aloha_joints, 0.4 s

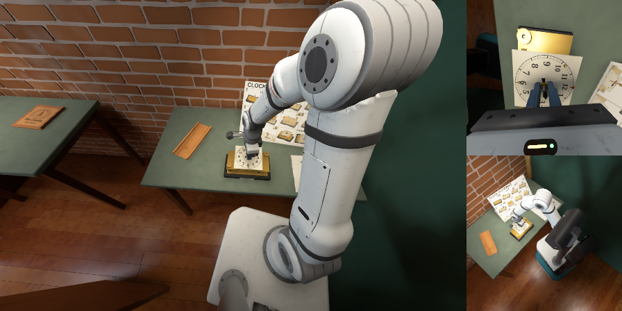R joints -31 20 128 0 32 99, 399 207 104, 0 0 -100, 93 38 0, 15. Torso joints 469. Base. Camera -8 169 708, 53 15 -83, 27 -96 0
[-0.548, 0.346, 2.242, -0.003, 0.555, 1.733, 0.13, 0.469, 0.000, 0.000, 0.000]

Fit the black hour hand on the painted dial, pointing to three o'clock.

[-0.550, 0.347, 2.241, 0.001, 0.556, 1.922, 0.00, 0.469, 0.000, 0.000, 0.000]
